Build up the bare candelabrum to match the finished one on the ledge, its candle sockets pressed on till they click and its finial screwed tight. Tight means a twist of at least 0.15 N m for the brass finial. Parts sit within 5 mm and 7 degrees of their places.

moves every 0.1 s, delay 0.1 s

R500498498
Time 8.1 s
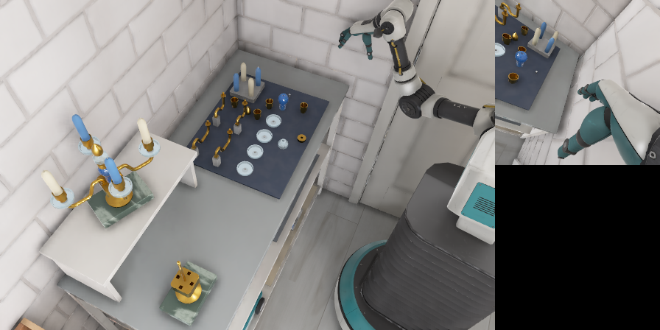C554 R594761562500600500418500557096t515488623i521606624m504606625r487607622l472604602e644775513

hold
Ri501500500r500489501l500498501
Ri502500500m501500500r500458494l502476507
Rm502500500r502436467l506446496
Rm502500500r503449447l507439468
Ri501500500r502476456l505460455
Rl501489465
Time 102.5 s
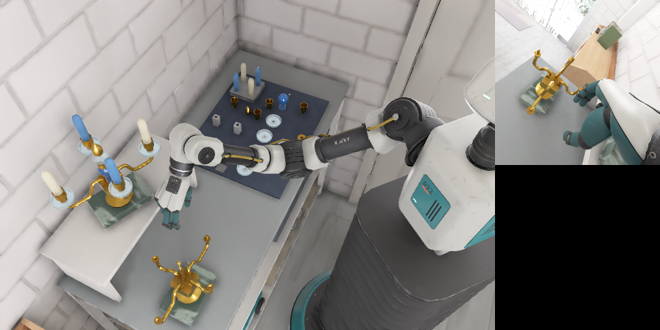C554 R452759396498600501461500408056t515511624i523582626m506583626r490540566l479539560e530745428

hold
hold
hold
hold
hold
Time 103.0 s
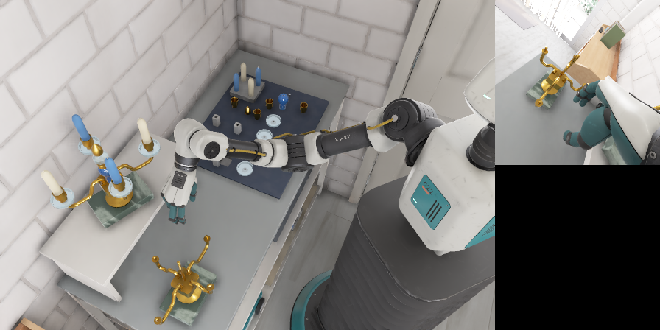C554 R454759398499600502462501408056t515511624i523582626m506583626r490540566l479539560e532745434

B498496493
B494490481
B489484469
B485479458
B481474448
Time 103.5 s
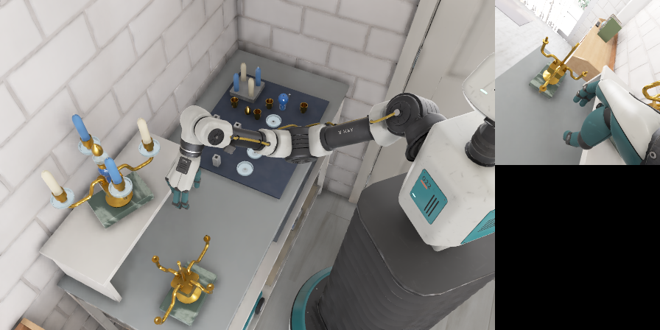C554 R457759414499600502456502410056t515512624i523583626m506583626r490540566l479539560e536745443

B478470440
B476467434
B475466431
B475466431
B475466431
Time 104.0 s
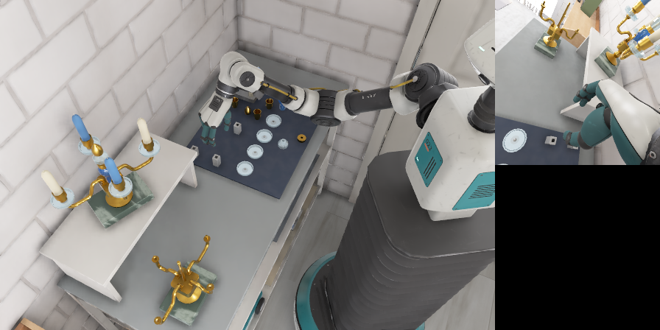C554 R477759470499600502436501423056t515511624i523582626m506583626r490540566l479539560e558745477

B476469435
B478471440
B482476450
B486480459
B491486472
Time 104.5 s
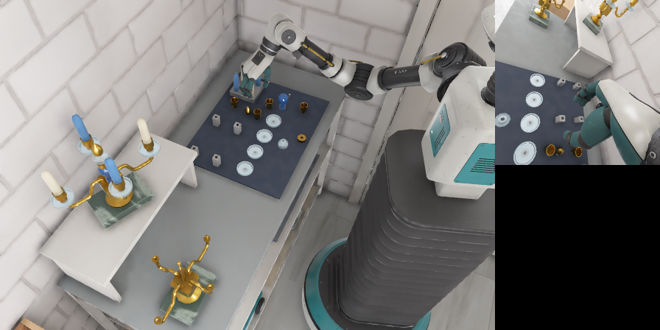C554 R507759515500600502421501439056t515511624i523582626m506583626r490540566l479539560e589745505

B495492485
R498499498
hold
hold
hold
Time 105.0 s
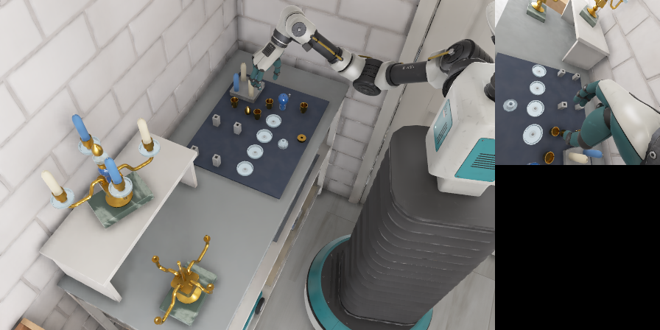C554 R513759521500600502418501442056t515511624i523583626m506583626r490540566l479539560e597745510

hold
R502498500500500500500
hold
hold
R504506503500499500500
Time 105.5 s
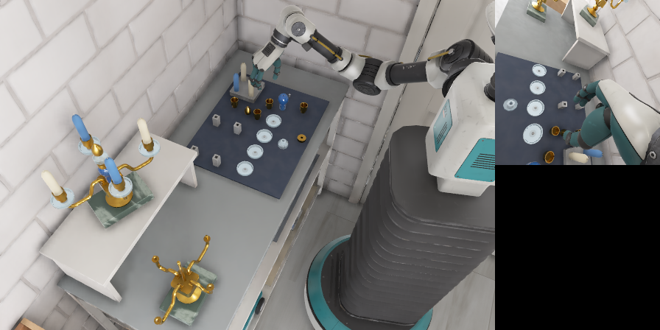C554 R513759522500600502418501442056t515511624i523583626m506583626r490540566l479539560e597745511

R509514510500498500500
R514523517499497500500
R518528521499496500500
R521531524499496500500
R522531525499497500500
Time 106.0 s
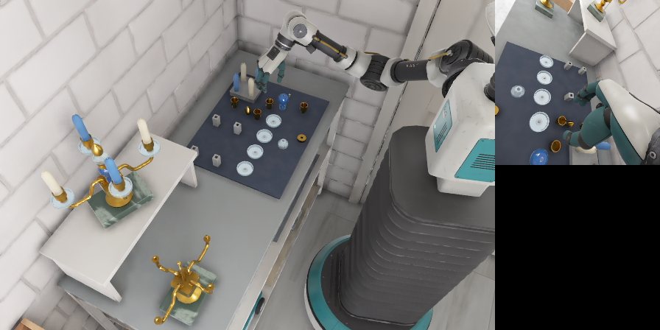C554 R519770530500600501421501438056t515511624i523583626m506583626r490540566l479539560e604745515

R522530524500498500500
R522529523500498501500
R519527519
R514524514
R508518507
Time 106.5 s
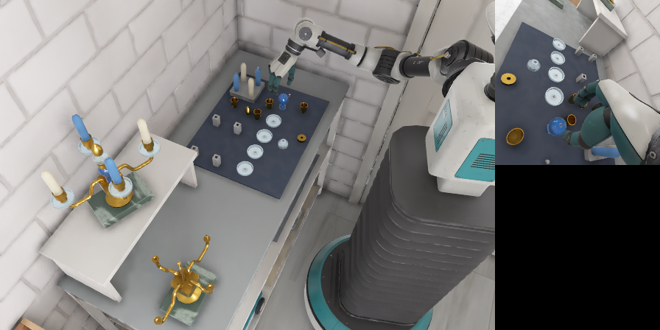C554 R529786542500600500424500435056t515511624i523583626m506583626r490540566l479539560e615744522

R503511502
R501505499
hold
hold
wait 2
R501504499
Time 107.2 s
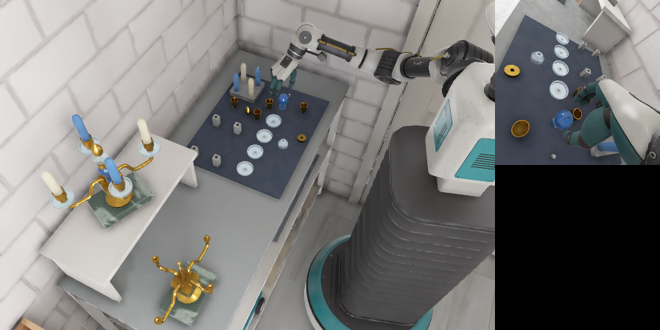C554 R530791543500600500424500435056t515511624i523583626m506583626r490540566l479539560e616745522

R502511498
R502517498
R501520499
R501516499
R501508498
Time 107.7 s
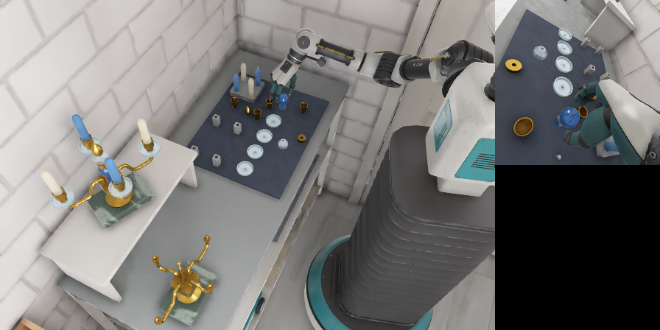C554 R531798543500600500424500435056t515511624i523583626m506583626r490540566l479539560e615747520

R500502499
hold
hold
hold
Rt500505500i500496499m500495499
hold
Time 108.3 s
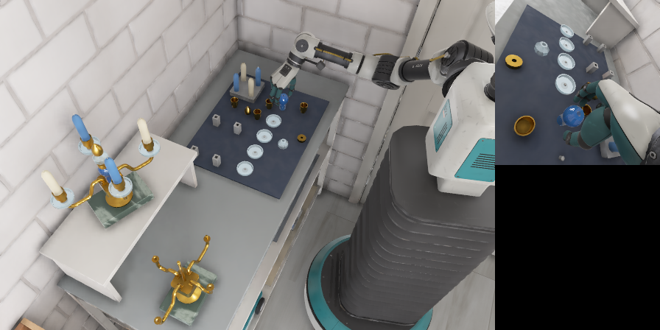C554 R530801543500600500424500435056t515512624i523582626m506583626r490540566l479539560e614748519

Rt500505500i500495500m500495500
Rt500504500i500495500m500496500
Rt500504500m500496500
Ri500495500m500495500
Rt500504500i500496500m500496500
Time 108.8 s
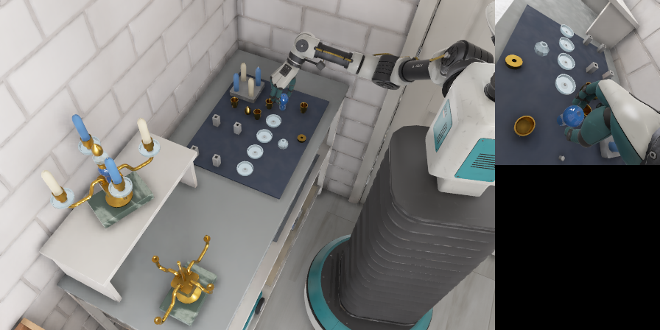C554 R530801543500600500424500435041t515519624i523575625m506575625r490540566l479539560e614748519

Rt500504500i500496500m500496500
Rt500504500i500495500m500496500
Rt500504500i501500500m500496500
Rt500499500i500501500m500495500
Rt500504499i500498499m500499499
Rt500510498i499494499m500497499r500500498l500501498
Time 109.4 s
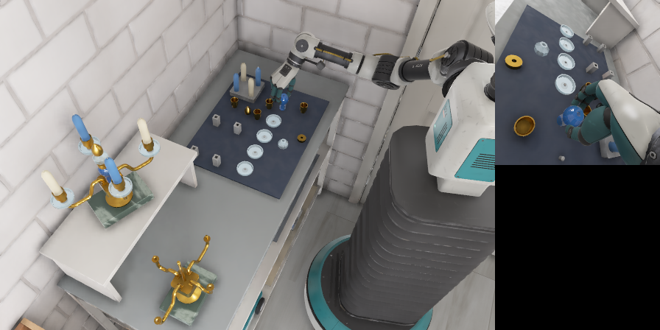C554 R530801543500600500424500435034t515521625i524572625m506570626r490540566l479539560e614748519

Rt500512498r500500497l501500497
R501495499m500496499l501500497
R501490498t501510498i499494499m500495498r500500497l501500497
R501482498r500500497
R501472499l500500498
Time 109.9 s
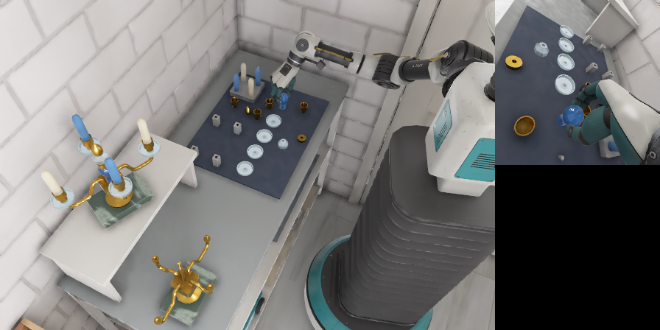C554 R530800543500600500424500436032t515523624i524571625m506570625r490540563l479539556e615747519

R499460499500502499500t501511498i500493499r500500497l500500498
R495451497500503499500t501513497m500494498l500500498
R487449497501507499500t502514497i499492498r500501497l500501498
R477452498501512498500l500501498
R468457497501516498500
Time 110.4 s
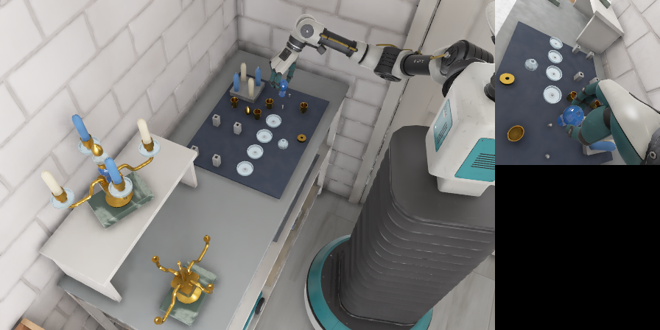C554 R529783543500600501421501438032t515523624i524571626m506569625r490540559l479540553e615743524

R464464496501517498500r500501499l500501499
R463467494500518498500
R464468491500518498500
R468471489501516499500t501514497r499501499l500501499
R474476489501512499500
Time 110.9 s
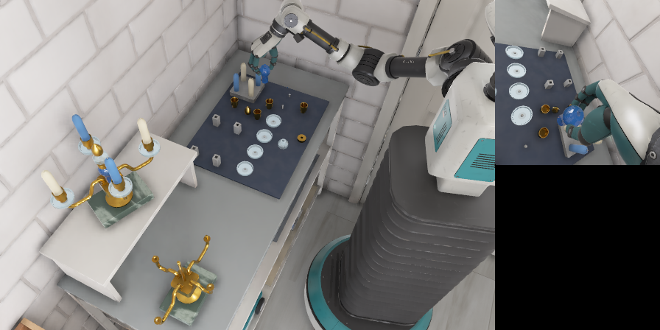C554 R510762541505600500406505467032t515523624i524571625m506569625r490541557l478541551e594739515

R484484492500508499500
R494491496
R500497498
hold
hold
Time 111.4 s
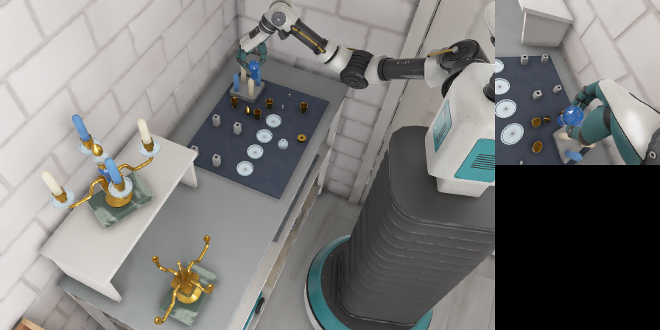C554 R502755538507600500402506479032t515523624i524571625m506569625r490542556l478542551e585736509

hold
hold
B500505503
B500514510
R501497497501500500500 B499525517
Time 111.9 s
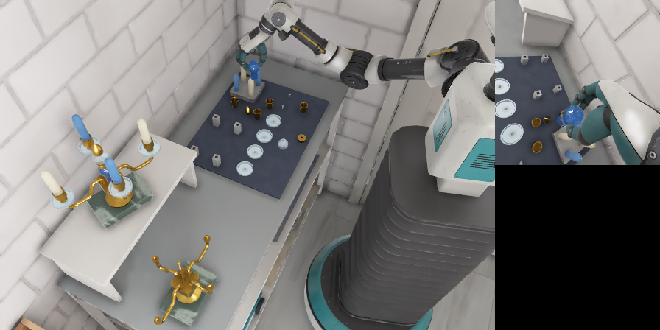C554 R501755538506600499402506479032t515523624i524571625m506569625r490542556l478542551e585736508

B498535524
B498544530
B498552535
R501497498 B497558539
B496563543
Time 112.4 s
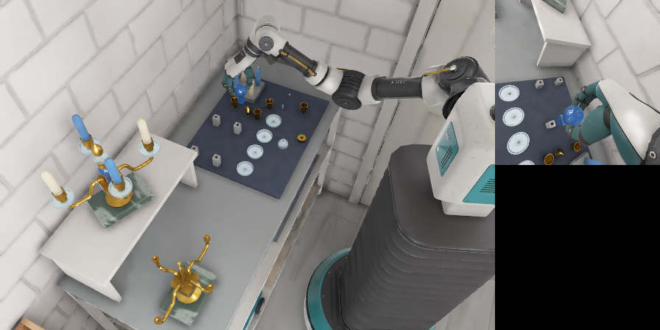C554 R489755504506600501405506470032t515523624i524571625m506569625r490542556l478542551e574736483

B496565545
B496567546
B495568546
B495566545
B496562542
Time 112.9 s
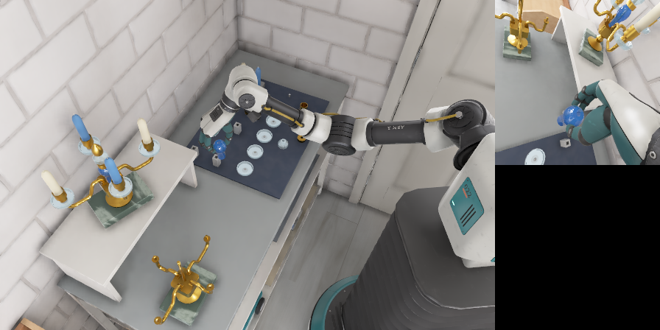C554 R474755444506600502411506454032t515523624i524571625m506569625r490542556l478542551e563736438

B497556538
B497549534
B498542529
B499534523
B499523516
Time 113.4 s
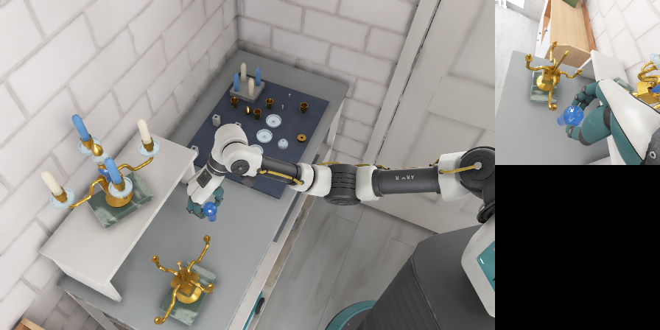C554 R470755393506600503418506443032t515523624i524571625m506569625r490542556l478542551e558736400

B499512509
hold
hold
hold
hold
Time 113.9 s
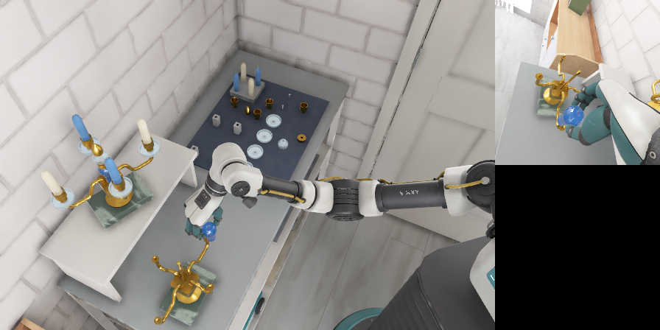C554 R470755382506600503420506440032t515523624i524571625m506569625r490542556l478542551e558736391

hold
R497492492500504500500
R491488490500508500500
R485481485499511500500
R481476480499514501500
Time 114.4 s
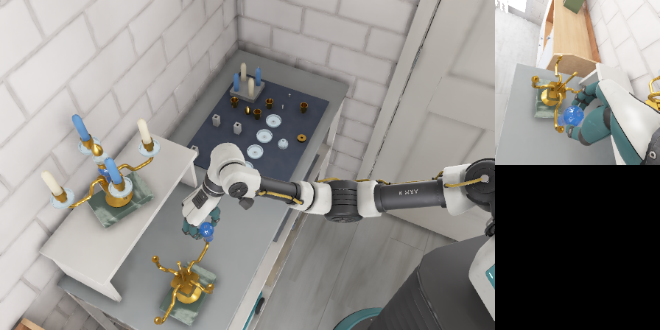C554 R468753380506600502417506445032t515523624i524571625m506569625r490542556l478542551e556735388

R479472475499516502500
R480469471499516502500
R482466468500516502500
R484467469500515503500
R488478473501512503500
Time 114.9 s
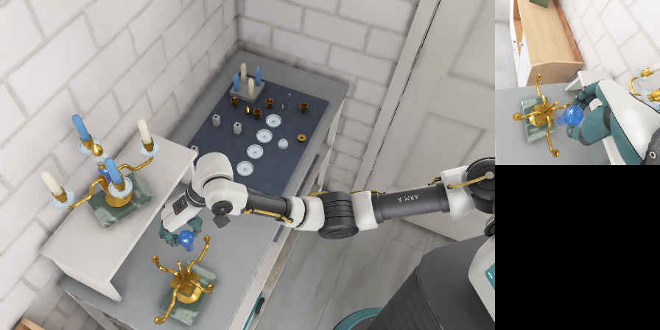C554 R458741369505600499406504467032t515523624i524571625m506569625r490542556l478542551e549724372

R493492480501509502500
R497503489
R500507497
R502505500500500501500
R502501499
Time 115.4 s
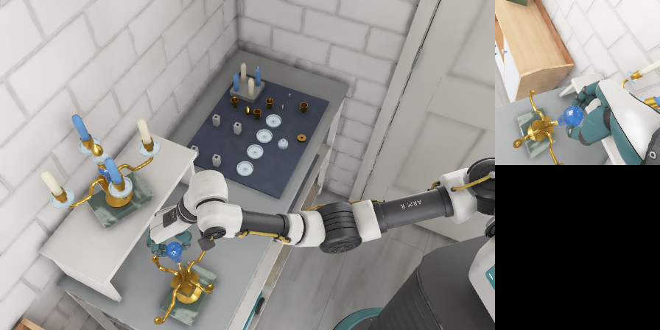C554 R453736359502600499402501483032t515523624i524571625m506569625r490542556l478542551e548720363

hold
hold
hold
hold
R502497500
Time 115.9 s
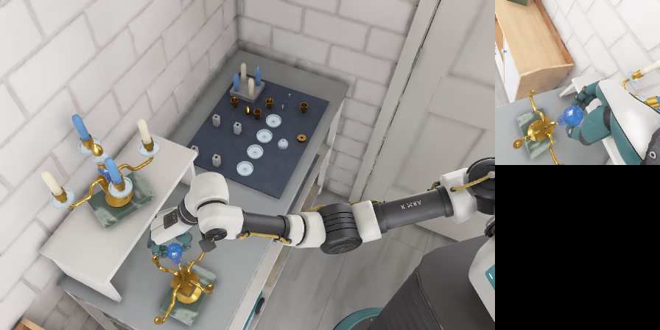C554 R453737358501600499402501483032t515523624i524571625m506569625r490542556l478542551e548721363

hold
hold
hold
R502499499
R502501500
R502503501
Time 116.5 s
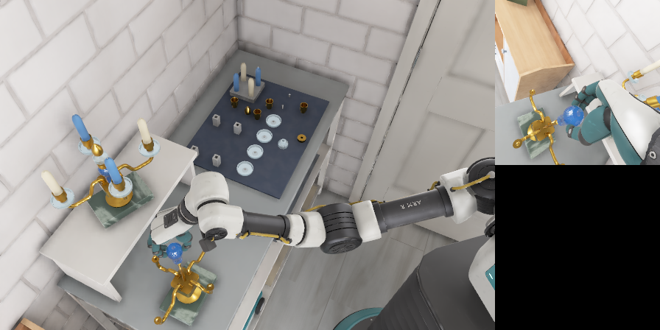C554 R453737359501600499402501483032t515523624i524571625m506569625r490542556l478542551e548722363

R502503501
R502503500
R502503499
R502504499
R502503499
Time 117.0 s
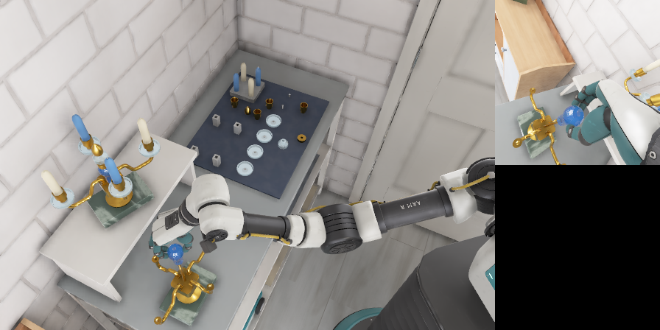C554 R453740359501600499402501483032t515523624i524571625m506569625r490542556l478542551e549723364

R502501499
R501500499
R501500499
R502500499
R502501499
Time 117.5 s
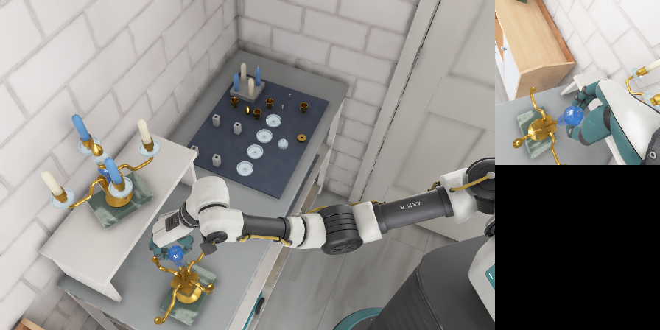C554 R453742359501600499402501483032t515523624i524571625m506569625r490542556l478542551e549724364

R502501499
R502501499
R502500499
hold
hold
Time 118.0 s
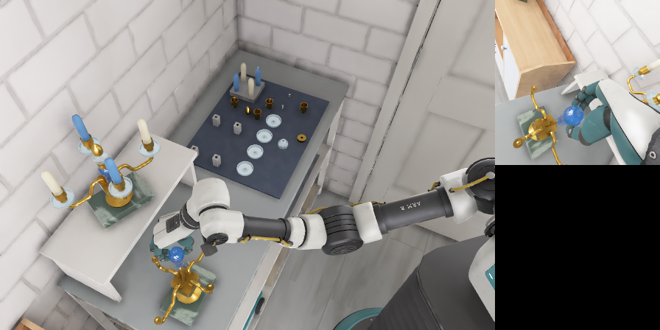C554 R453744359501600499402501483032t515523624i524571625m506569625r490542556l478542551e550725364

hold
R502505500
R501514500t503514497m500495499r500501500
R502525500
R502533499
R502543499
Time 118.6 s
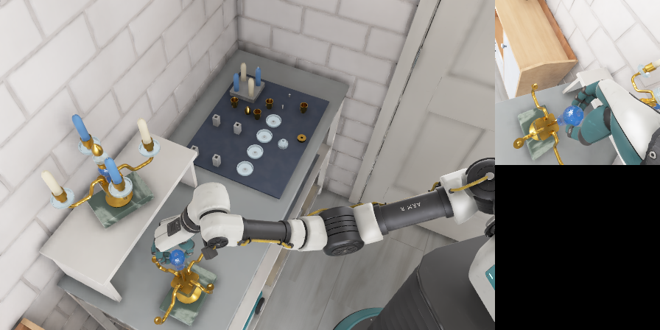C554 R453750359501600499402501483032t516523624i524571625m506569625r490543556l478542551e551728364

R502546499
R502540499
R502530499t500514497
R502518499
R502509499
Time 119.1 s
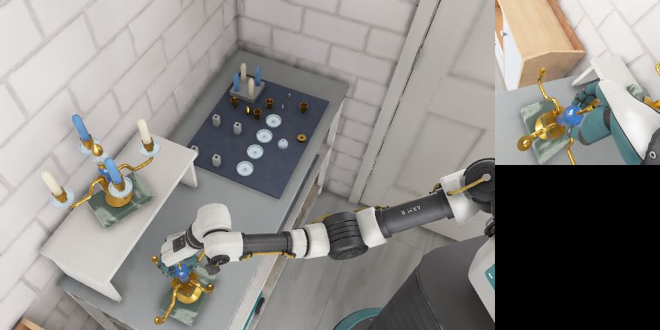C554 R453772359501600499402501483032t517523624i524571625m506569625r490543556l478542551e555735365

R502502499
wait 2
Rt501507499i500495499m500497499
Rt501500500i500499500m500499500
Rt500498500i500502500m500502500
Rt500496500i500504500m500504500
Rt500489500i500511500m500512500r500499502l500499501
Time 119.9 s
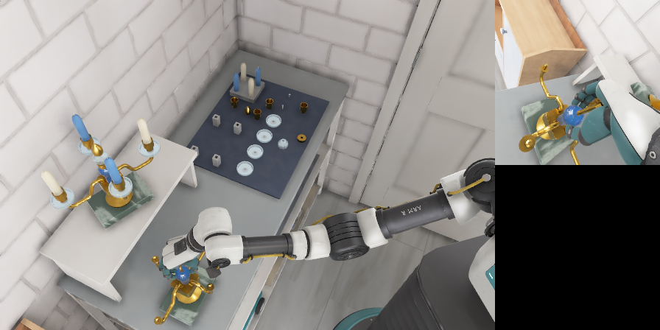C554 R453774359501600499402501483034t516522624i524572625m506571625r490543556l478542551e555735365

Ri500511500m500512500r500498504l501497503
Rt499493500i500506500m500507500r500499503l500499504
Rr500499506l500499503
Ri500499500l501499506
Rr500499505
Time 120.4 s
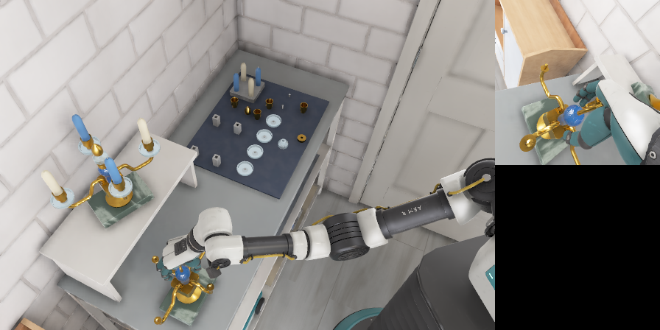C554 R453775359501600499402501483056t515512624i524583625m506582625r490541562l478540555e555735365

Rr500500502
Rr500500502
R501494500
R501487500
R502477499
R502467499
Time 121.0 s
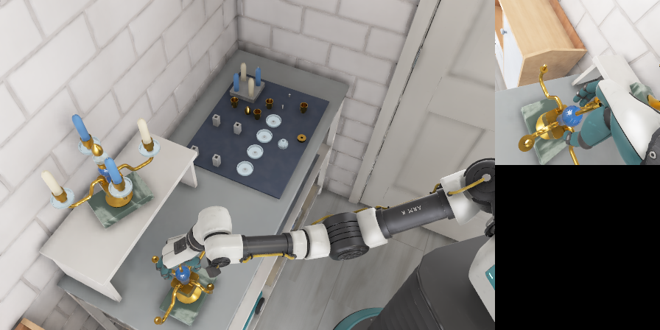C554 R453773359501600499402501483056t515511624i524582625m506582625r490540566l479539559e555735365

R502457500
R502450501500501499500
R506456510498504498500
R511475525496509495500
R517497538495513493500
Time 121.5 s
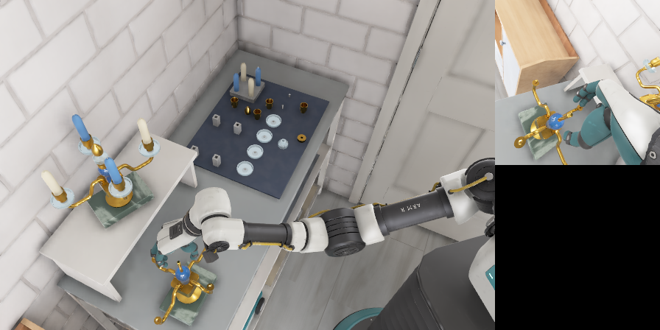C554 R454752361502600498401501485055t515511624i524582625m506582625r490540566l479539559e552729366

R519512542494515492500
R521520543494516492500
R522523541495516493500
R523524540496516493500
R525524541496517493500
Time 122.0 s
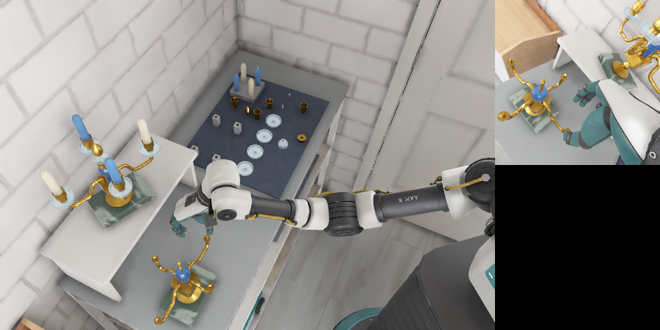C554 R463758382512598486402514511055t515511624i524582625m506582625r490540566l479539559e556736381

R526524540497516493500
R526524540498516493500
R527524540498517493500
R529523540498517493500
R530522539499517493500
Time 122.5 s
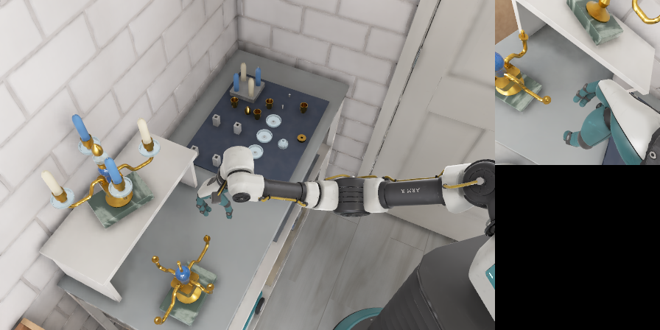C554 R476772404519595475412527539055t515511624i524582625m506582625r490540566l479539559e566743398

R531520539500517494500
R532519539501517494500
R532517538502517494500
R532517538502517494500
R533516538502517495500
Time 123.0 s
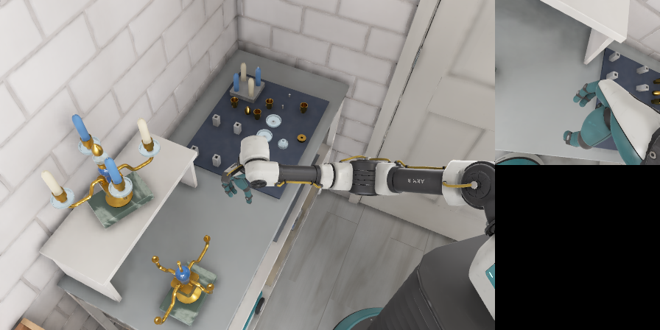C554 R492784424521593469432536564055t515511624i524582625m506582625r490540566l479539559e579744414

R534514538503518495500
R533513538504518495500
R532511537504517496500
R533510537505517496500
R532508536506517496500
